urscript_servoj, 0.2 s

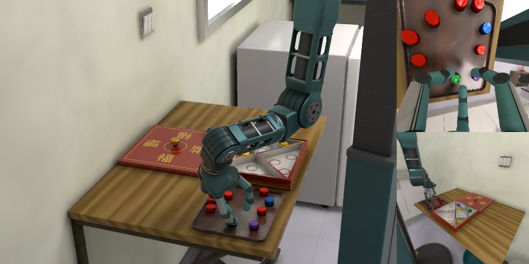R joints -78 3 93 -33 -108 -109, 161 230 43, -22 -31 -93, -97 15 19, 37, tips 0 -27 153, 23 13 152, -23 13 152. Torso joints 804. Base. Camera -495 1176 820, 57 -70 -43, -79 -61 -4
servoj([-1.3688, 0.0529, 1.6164, -0.5674, -1.8877, -1.8962])
rq_move(190)
set_thumb([0.000, -0.027, 0.153])
set_index([0.023, 0.013, 0.152])
set_middle([-0.023, 0.013, 0.152])
set_torso([0.804])
set_base([0.000, 0.000, 0.0000])

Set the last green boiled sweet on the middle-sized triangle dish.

servoj([-1.3652, 0.0549, 1.6135, -0.5631, -1.8821, -1.8956])
set_base([0.000, 0.000, -0.0003])
